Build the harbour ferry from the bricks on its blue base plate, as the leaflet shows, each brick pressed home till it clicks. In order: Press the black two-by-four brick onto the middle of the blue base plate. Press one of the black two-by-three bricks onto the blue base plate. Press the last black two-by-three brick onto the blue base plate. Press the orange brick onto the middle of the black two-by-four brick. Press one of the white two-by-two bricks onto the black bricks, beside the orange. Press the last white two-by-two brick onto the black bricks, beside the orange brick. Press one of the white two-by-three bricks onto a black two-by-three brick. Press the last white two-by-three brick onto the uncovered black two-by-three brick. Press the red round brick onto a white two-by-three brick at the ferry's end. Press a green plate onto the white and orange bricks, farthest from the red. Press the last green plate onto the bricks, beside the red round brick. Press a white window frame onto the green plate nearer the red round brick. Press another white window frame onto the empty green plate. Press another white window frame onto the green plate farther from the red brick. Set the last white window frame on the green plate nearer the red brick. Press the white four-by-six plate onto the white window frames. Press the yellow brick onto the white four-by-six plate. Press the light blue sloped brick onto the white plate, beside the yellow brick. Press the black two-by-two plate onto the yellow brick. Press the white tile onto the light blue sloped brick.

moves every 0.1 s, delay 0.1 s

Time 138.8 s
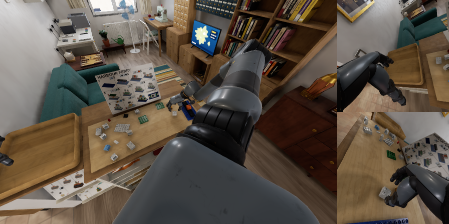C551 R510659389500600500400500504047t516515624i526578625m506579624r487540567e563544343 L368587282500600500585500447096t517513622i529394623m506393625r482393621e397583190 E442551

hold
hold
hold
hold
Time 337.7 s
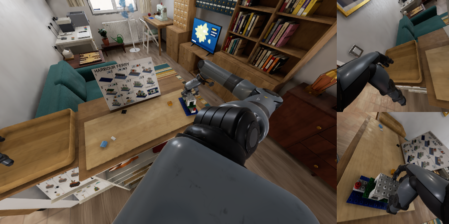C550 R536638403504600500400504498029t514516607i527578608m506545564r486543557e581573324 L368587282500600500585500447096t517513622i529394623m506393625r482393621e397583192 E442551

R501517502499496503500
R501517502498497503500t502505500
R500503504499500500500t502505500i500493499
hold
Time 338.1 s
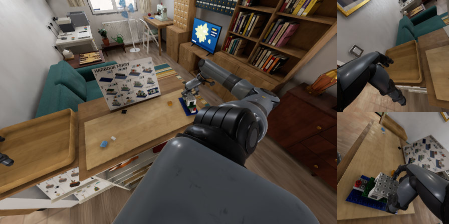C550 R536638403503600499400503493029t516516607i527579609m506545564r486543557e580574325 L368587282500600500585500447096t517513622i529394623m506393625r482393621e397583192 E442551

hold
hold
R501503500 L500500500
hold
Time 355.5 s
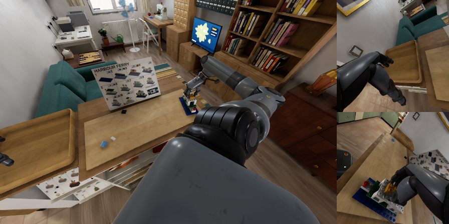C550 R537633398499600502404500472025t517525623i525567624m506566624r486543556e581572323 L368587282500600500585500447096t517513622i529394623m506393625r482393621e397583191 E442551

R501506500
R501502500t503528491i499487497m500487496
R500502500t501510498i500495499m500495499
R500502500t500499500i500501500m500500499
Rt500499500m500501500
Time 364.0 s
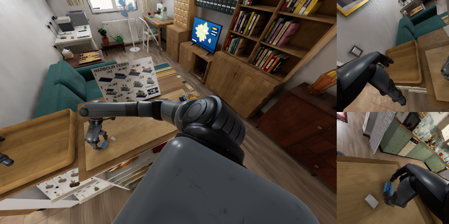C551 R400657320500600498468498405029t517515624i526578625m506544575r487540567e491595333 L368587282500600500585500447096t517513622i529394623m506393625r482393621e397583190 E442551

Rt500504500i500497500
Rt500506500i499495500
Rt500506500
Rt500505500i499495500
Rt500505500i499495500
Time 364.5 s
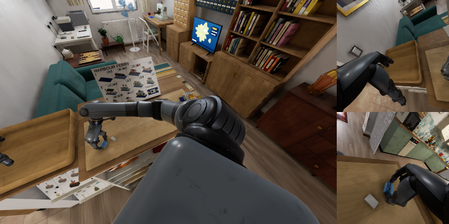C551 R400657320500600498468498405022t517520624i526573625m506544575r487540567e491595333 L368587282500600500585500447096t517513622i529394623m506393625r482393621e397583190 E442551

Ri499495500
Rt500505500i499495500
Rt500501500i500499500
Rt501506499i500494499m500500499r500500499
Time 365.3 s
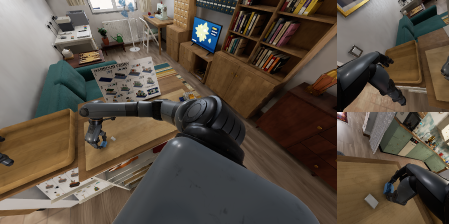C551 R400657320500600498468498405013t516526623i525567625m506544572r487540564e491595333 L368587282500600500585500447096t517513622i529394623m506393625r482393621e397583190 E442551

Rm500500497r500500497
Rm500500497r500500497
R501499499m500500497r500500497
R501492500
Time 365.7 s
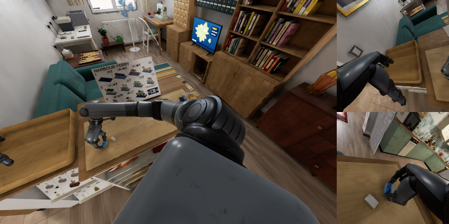C551 R400657320500600498468498405013t516526623i525567625m506544569r487540561e491595333 L368587282500600500585500447096t517513622i529394623m506393625r482393621e397583190 E442551

R503485502500501500500m500500497r500501497
R514482510500504500500
R528483518500507500500m500500497e535497518
R538486526500509500500m500501498r500501499
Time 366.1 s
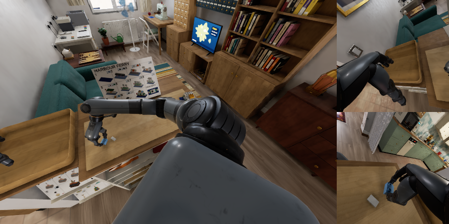C551 R405651323500600498464498407013t516526623i525567625m506544566r487541558e495595336 L368587282500600500585500447096t517513622i529394623m506393625r482393621e397583191 E442551

R542488531500511500500
R539489537499512499500
R532489543499513499500
R529489546500512500500
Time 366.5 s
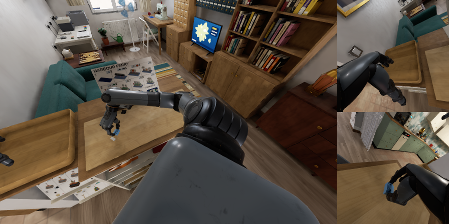C551 R420645337499600498449498414014t516526623i525567625m506545564r487542557e514593343 L368587282500600500585500447096t517513622i529394623m506393625r482393621e397583190 E442551

R529490546500512500500
R532490544500511499500
R535490543500511499500
R537490540500511500500
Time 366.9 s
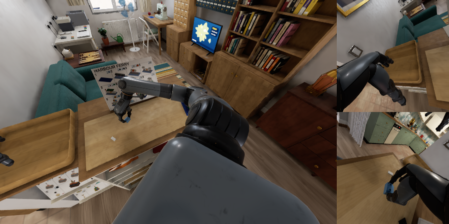C551 R434641357499600498435498424014t516526623i525567625m506545564r487542557e528588346 L368587282500600500585500447096t517513622i529394623m506393625r482393621e397583190 E442551

R539490538500510500500
R541491536500510500500
R542491535500510499500e529483499
R544491532500510499500e529482498
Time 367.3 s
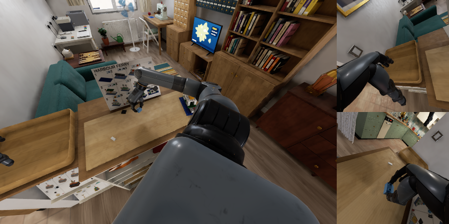C551 R451637373498600498424498436014t515526623i525567625m506545564r487542557e541583346 L368587282500600500585500447096t517513622i529394623m506393625r482393621e397583190 E442551

R546491530500510500500e530483495
R548491528500510500500
R549491525500510499500t505516496i499484495r500501499
R550491522500510499500
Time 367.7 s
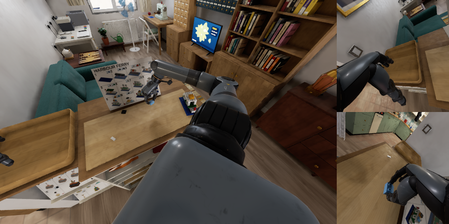C551 R470632386498600499415498448014t515526623i525567625m506545564r487542557e554575344 L368587282500600500585500447096t517513622i529394623m506393625r482393621e397583190 E442551

R551490520500510500500
R552490517500511500500
R553490514500511499500
R553490511499511499500
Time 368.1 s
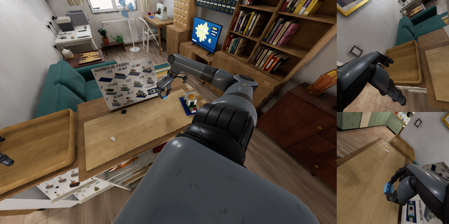C551 R493628394497600499407497462014t517525623i525567625m506545564r486543556e566570338 L368587282500600500585500447096t517513622i529394623m506393625r482393621e397583190 E442551

R553489510499511499500e523493481
R553489511500512500500e522492481
R552490513500513500500
R550493519500512499500
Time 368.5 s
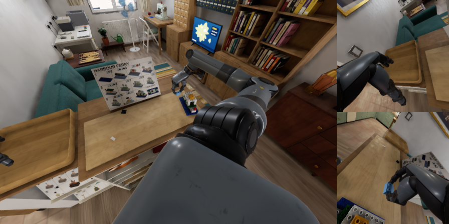C551 R515623399497600500402497479014t517525623i525567625m506545564r486543556e577567330 L368587282500600500585500447096t517513622i529394623m506393625r482393621e397583190 E442551

R545498525500511499500
R534507523500509499500
R523515517500506500500
R512516509500503500500
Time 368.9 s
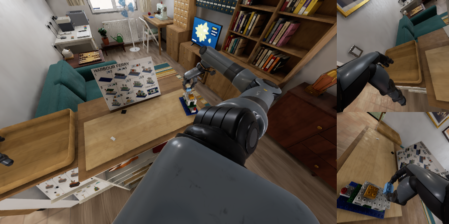C551 R533624408497600500400497494014t517525623i525567625m506545564r486543556e578567328 L368587282500600500585500447096t517513622i529394623m506393625r482393621e397583190 E442551

R504513503e497501503
R501507500
hold
hold
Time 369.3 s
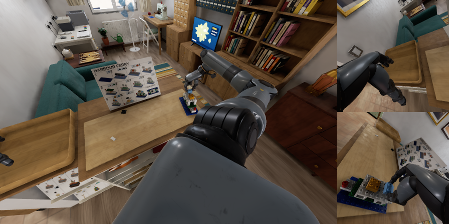C551 R535629410497600500400497495014t517525623i525567625m506545564r486543556e577569329 L368587282500600500585500447096t517513622i529394623m506393625r482393621e397583190 E442551

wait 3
Rt502516496
hold
hold
R499504500
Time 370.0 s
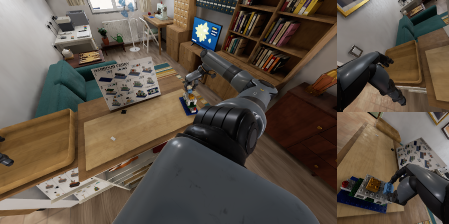C551 R535629410497600500400497495014t516526623i525567625m506545564r486543556e577569329 L368587282500600500585500447096t517513622i529394623m506393625r482393621e397583190 E442551

R499508500500501500500
R500508500
R500506499
R499503498
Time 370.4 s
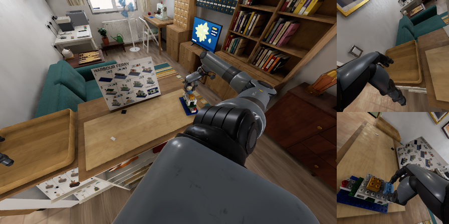C551 R535631410497600500400497496014t516526623i525567625m506545564r486543556e577570329 L368587282500600500585500447096t517513622i529394623m506393625r482393621e397583190 E442551

R499501497
hold
R502500498
R503500499
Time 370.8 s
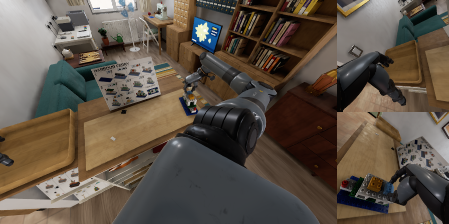C551 R534632409497600500400497496014t516526623i525567625m506545564r486543556e577570328 L368587282500600500585500447096t517513622i529394623m506393625r482393621e397583190 E442551

R502500501
R500500502
R499500502
hold
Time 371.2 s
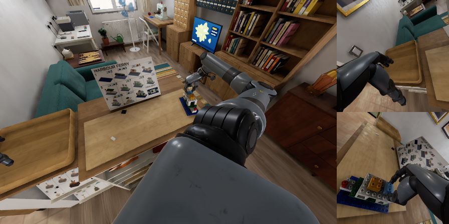C551 R535632409497600500400497496014t516526623i525567625m506545564r486543556e577570329 L368587282500600500585500447096t517513622i529394623m506393625r482393621e397583191 E442551

R499500499
hold
hold
Rt505516496
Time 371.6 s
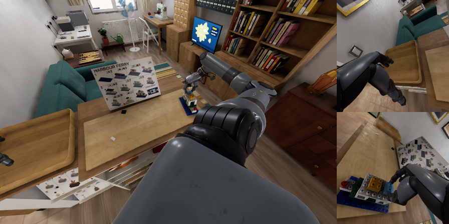C551 R535632409497600500400497496014t516526623i525567625m506545564r486543556e577570328 L368587282500600500585500447096t517513622i529394623m506393625r482393621e397583190 E442551

hold
hold
R500503500t505524493i498476492r500500501
R500506500t506531489i498471487
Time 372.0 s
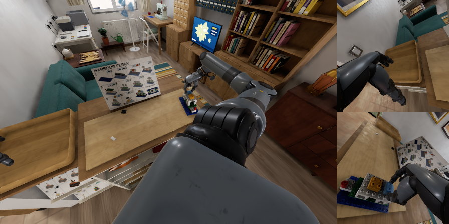C551 R535632409497600500400497496014t516525623i525567625m506545564r486543556e577570328 L368587282500600500585500447096t517513622i529394623m506393625r482393621e397583190 E442551

R501508499i498471487
R501511500i498471487
R500513501
R501513500
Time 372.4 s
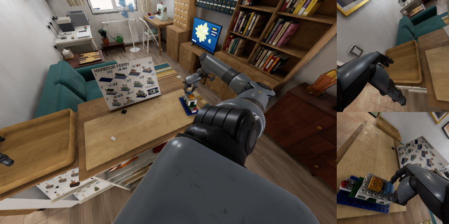C551 R535633410497600500400497496013t516526623i525566624m506545564r486543557e577571329 L368587282500600500585500447096t517513622i529394623m506393625r482393621e397583191 E442551

Rt505531489
R501513500
hold
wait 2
R501507500t505535487i497469486
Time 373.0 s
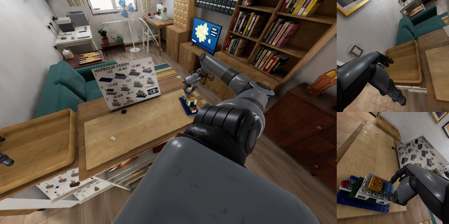C550 R534633410498600501400498497013t515526623i525566624m506545564r486543557e576571330 L368587282500600500585500447096t517513622i529394623m506393625r482393621e397583192 E442551

R501502500499499500500t504527491i498475490
Rt502509498i499491498
R500502500t501499500i500501500
Rt500499500i500501500
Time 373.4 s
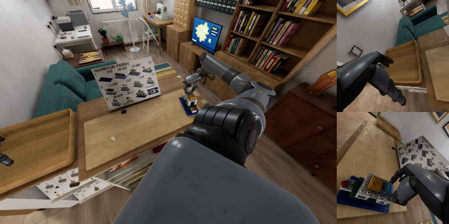C551 R535633409498600500400498496014t515525623i525566625m506545564r486543557e577571329 L368587282500600500585500447096t517513622i529394623m506393625r482393621e397583190 E442551

Rt500499500i500502500
Rt500498500i500502500
Rt501494500i501505500m500500502r500499501
Rt502490500i501508500m500499505r500499505
Rt502490500i500506500m500500506r500497507
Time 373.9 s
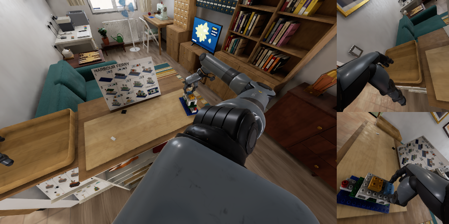C551 R535633409498600500400498496019t515522623i526571625m506545565r486543557e577571329 L368587282500600500585500447096t517513622i529394623m506393625r482393621e397583191 E442551

Rt502492500m500500506r500498507
Rt501499500i500501500m500500506r500499505
R500499500t500502500
Rm500499503r500500502
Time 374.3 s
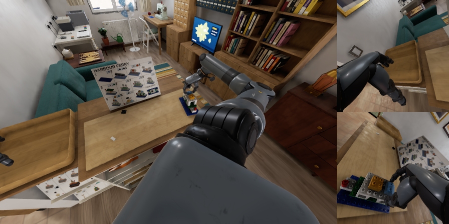C551 R535633409498600500400498496029t517514623i526576625m506544573r487540565e577571328 L368587282500600500585500447096t517513622i529394623m506393625r482393621e397583190 E442551

hold
Rm500500501
R500499500
R500492500
R500483500
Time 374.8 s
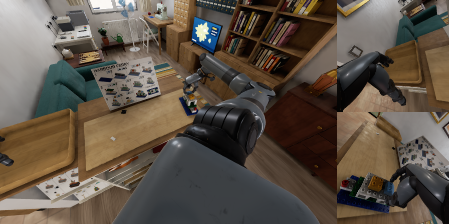C551 R535633409498600500400498496027t517516623i526576625m506544575r487540567e577571328 L368587282500600500585500447096t517513622i529394623m506393625r482393621e397583190 E442551

R500475499e505487500
R500473499
R500483499
R500494500
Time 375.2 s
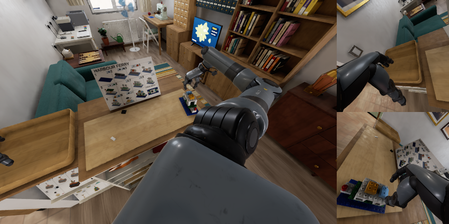C551 R535623409498600500400498496027t517516623i526576625m506544575r487540567e579567328 L368587282500600500585500447096t517513622i529394623m506393625r482393621e397583190 E442551

hold
hold
hold
hold
Rt500499501i500502501
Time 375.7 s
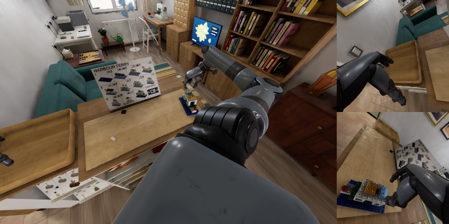C551 R535622409498600500400498496027t517516623i526576625m506544575r487540567e579566328 L368587282500600500585500447096t517513622i529394623m506393625r482393621e397583190 E442551

Rt500493502i501509502
Rt500483501i502518501
Rt500476499i502521500
Rt500478497i502520497
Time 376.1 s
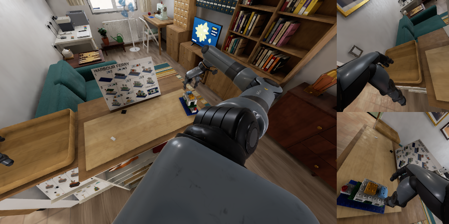C551 R535622409498600500400498496039t517509625i527585627m506544575r487540567e579566328 L368587282500600500585500447096t517513622i529394623m506393625r482393621e397583190 E442551

hold
hold
hold
hold
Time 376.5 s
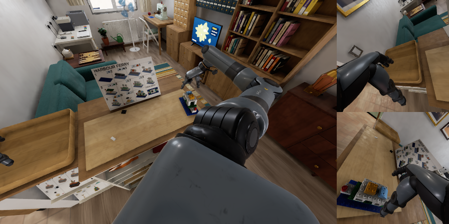C551 R535622409498600500400498496070t517488622i529605624m506544575r487540567e579566328 L368587282500600500585500447096t517513622i529394623m506393625r482393621e397583190 E442551

R491500498500504500500t500505501i499490501
R480500495500509500500t500511502i498484501
R467500492500515500500t500511501i498485498
R457501491501520499500t500512499i499487491
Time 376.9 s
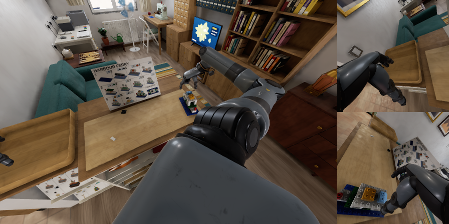C551 R529623408498600500400498505057t517494623i528593625m506544575r487540567e580567327 L368587282500600500585500447096t517513622i529394623m506393625r482393621e397583190 E442551

R450505489501524499500t500511494i499488485e508490493
R446509488500525500500t500513487i499489487e504486499
R446513488500525501500t500512486i499490493e498483507
R446515489501524501500t500510489i499490498e493487512
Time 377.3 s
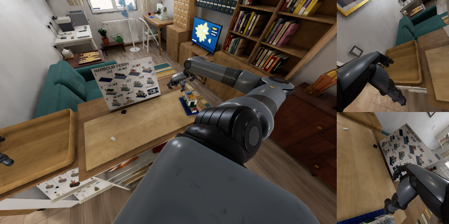C551 R508626403500600500408500539033t517510615i527577610m506544575r487540567e583563325 L368587282500600500585500447096t517513622i529394623m506393625r482393621e397583191 E442551

R446516488501524501500t500510495i499490500e488509512
R446515487500524501500t500510498i499495499e482531512
R446514488501524501500t500507500i500499500
R446514489501525501500t501504499i500495498m500500499r500500499
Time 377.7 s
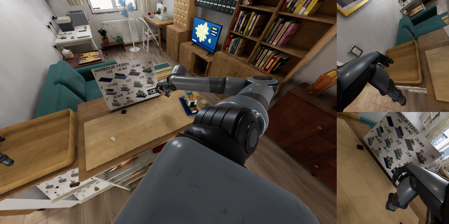C551 R485632398500600500427500568016t517522608i526567609m506544575r487540567e577565330 L368587282500600500585500447096t517513622i529394623m506393625r482393621e397583190 E442551

R445514490501525501500t501497500i500498500m500499500r500501500
R446515490501525500500t500501500m500499500r500500501
R446515489501524500500t500503500m500500501r500500501
R446514488500524500500
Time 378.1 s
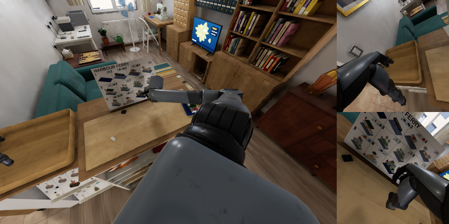C551 R463639394500600501457499590014t517523608i526565609m506543575r487541567e561583336 L368587282500600500585500447096t517513622i529394623m506393625r482393621e397583190 E442551

R447514488500524500500t500504499i499496499m500501499r500500499
R447515488500524500500t501509497i499490496m500500497r500500497
R447515488500524500500t500501500i500501500m500500499r500500499
R447515489500524500500m500500501r500500501
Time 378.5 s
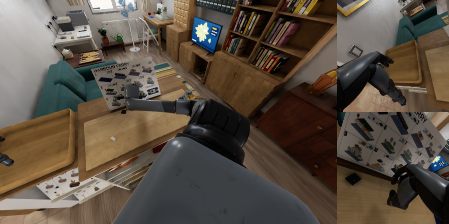C551 R440645388500600500491500600004t518531606i525559607m506544573r487540565e533598337 L368587282500600500585500447096t517513622i529394623m506393625r482393621e397583190 E442551

R451514489500522500500
R458512490501519500500r500500501
R469509492501515500500
R480506495500510500500
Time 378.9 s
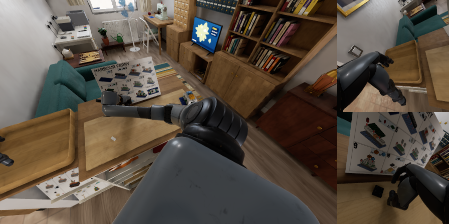C551 R420650384501600501522499598010t517528607i526565609m506544575r487540567e504602332 L368587282500600500585500447096t517513622i529394623m506393625r482393621e397583190 E442551

R490503498
hold
R501500500
hold
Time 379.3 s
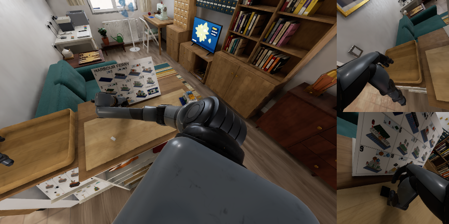C551 R416652383501600501528499596010t517528607i526565609m506544575r487540567e495601330 L368587282500600500585500447096t517513622i529394623m506393625r482393621e397583190 E442551

hold
hold
hold
R500509500
R500518500500500501500
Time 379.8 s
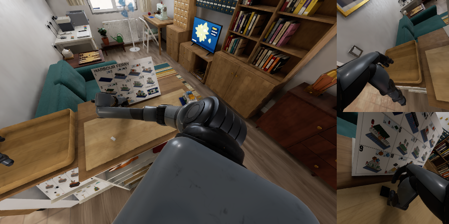C551 R416652383500600501528499596010t517528607i526565609m506544575r487540567e496601330 L368587282500600500585500447096t517513622i529394623m506393625r482393621e397583190 E442551

R500521500
R500518500
R500513500
R500508500
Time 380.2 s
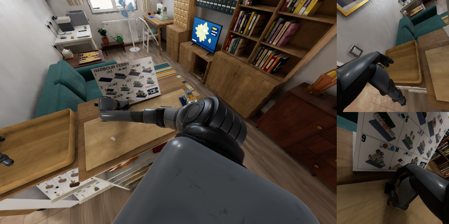C551 R416660383500600501528500596010t517528607i526565609m506544575r487540567e495602328 L368587282500600500585500447096t517513622i529394623m506393625r482393621e397583190 E442551

R500504500
hold
Rt500499501
Ri500500501
hold
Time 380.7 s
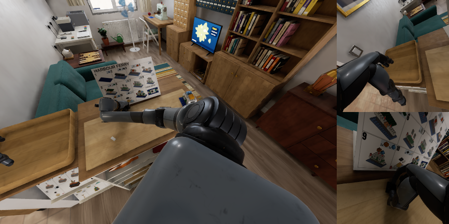C551 R416661384499600501528499596009t517528607i526565608m506544575r487540567e494602328 L368587282500600500585500447096t517513622i529394623m506393625r482393621e397583191 E442551

hold
Ri500495501
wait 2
Ri499495500
Rt500501500i500499499
Rt501504499i500497498m500500498r500500498
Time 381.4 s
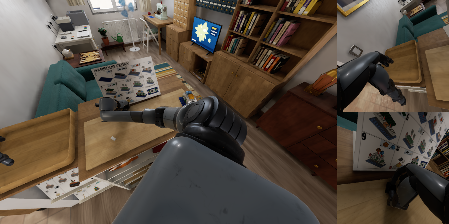C551 R416661384499600501528499596008t517528607i525561609m506544575r487540567e494602328 L368587282500600500585500447096t517513622i529394623m506393625r482393621e397583191 E442551

Ri500497498m500500497r500500497
Ri500496498
Rm500500497r500500497
Rm500500497r500500497
hold
R500501500m500500497r500500497
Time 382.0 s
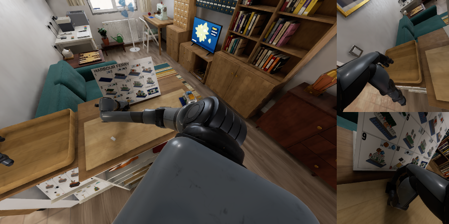C551 R416661384499600501528499596007t517529607i525561609m506544571r487540563e494602328 L368587282500600500585500447096t517513622i529394623m506393625r482393621e397583191 E442551

R500496500
R503489500m500500497r500501497e506498506
R508482501i500497499
R520480502500499500500r500501500
